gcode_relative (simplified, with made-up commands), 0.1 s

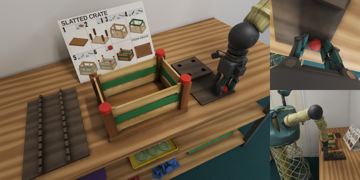R 468 -390 828, 0 1 -100, -22 -97 -1, 52. Base. Camera 231 170 1361, 61 -35 -71, -57 -82 -9

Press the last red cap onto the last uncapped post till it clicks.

G91 G1 X0.0 Y0.0 Z0.0 A0.0 B0.0 C0.0 S11.6
